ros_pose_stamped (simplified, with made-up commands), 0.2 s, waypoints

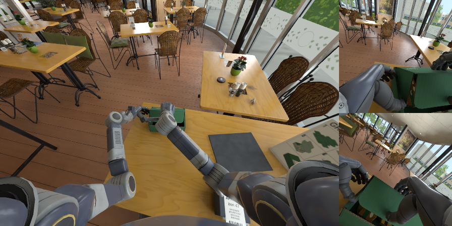R 531 5 156, 34 1 -94, 94 -9 34, 61, tips 15 8 124, 21 84 126, 4 84 125, -12 81 122, -27 81 110. L 565 110 93, 3 -72 -70, -100 -6 2, 67, tips 16 -6 124, 21 -88 126, 4 -88 125, -12 -86 122, -27 -87 109. Base. Head -3 52. Camera 105 -3 697, 62 -3 -78, -5 -100 0
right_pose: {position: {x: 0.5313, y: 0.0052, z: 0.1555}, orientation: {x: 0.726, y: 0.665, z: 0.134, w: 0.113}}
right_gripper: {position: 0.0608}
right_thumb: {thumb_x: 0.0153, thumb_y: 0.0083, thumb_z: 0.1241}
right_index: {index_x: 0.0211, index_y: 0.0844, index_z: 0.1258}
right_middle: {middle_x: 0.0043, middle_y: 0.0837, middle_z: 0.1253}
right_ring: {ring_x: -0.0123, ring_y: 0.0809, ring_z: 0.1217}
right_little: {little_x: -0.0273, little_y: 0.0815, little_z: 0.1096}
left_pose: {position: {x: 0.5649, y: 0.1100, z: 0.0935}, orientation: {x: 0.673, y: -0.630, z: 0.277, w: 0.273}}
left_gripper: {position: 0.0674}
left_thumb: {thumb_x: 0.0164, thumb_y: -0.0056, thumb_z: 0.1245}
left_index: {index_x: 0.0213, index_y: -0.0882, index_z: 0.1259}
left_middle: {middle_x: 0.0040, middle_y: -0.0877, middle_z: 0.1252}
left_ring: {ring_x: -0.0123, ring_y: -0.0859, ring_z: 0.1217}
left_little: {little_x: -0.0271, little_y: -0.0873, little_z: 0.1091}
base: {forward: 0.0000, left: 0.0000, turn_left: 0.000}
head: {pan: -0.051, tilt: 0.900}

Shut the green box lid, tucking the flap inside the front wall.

right_pose: {position: {x: 0.5358, y: 0.0047, z: 0.1530}, orientation: {x: 0.725, y: 0.664, z: 0.140, w: 0.119}}
right_gripper: {position: 0.0428}
right_thumb: {thumb_x: 0.0153, thumb_y: 0.0166, thumb_z: 0.1240}
right_index: {index_x: 0.0211, index_y: 0.0813, index_z: 0.1252}
right_middle: {middle_x: 0.0043, middle_y: 0.0819, middle_z: 0.1248}
right_ring: {ring_x: -0.0122, ring_y: 0.0793, ring_z: 0.1217}
right_little: {little_x: -0.0274, little_y: 0.0813, little_z: 0.1095}
left_pose: {position: {x: 0.5634, y: 0.1089, z: 0.0833}, orientation: {x: 0.673, y: -0.633, z: 0.266, w: 0.275}}
left_gripper: {position: 0.0515}
left_thumb: {thumb_x: 0.0148, thumb_y: -0.0132, thumb_z: 0.1244}
left_index: {index_x: 0.0208, index_y: -0.0858, index_z: 0.1259}
left_middle: {middle_x: 0.0041, middle_y: -0.0857, middle_z: 0.1252}
left_ring: {ring_x: -0.0123, ring_y: -0.0835, ring_z: 0.1217}
left_little: {little_x: -0.0273, little_y: -0.0863, little_z: 0.1088}
base: {forward: 0.0001, left: -0.0001, turn_left: 0.000}
head: {pan: -0.049, tilt: 0.899}
